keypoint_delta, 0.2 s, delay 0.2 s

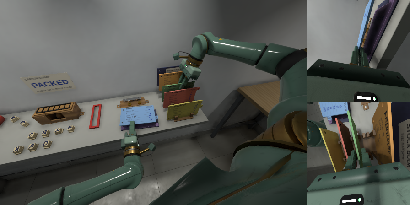R 141 371 484, -29 96 -7, -23 0 97, 18. L -103 472 312, -13 0 99, 1 100 0, 4. Base. Head -33 46. Camera 513, 0 72 70, 100 0 0

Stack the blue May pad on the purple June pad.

R500500500 L500510500501495500501504500 B500500500
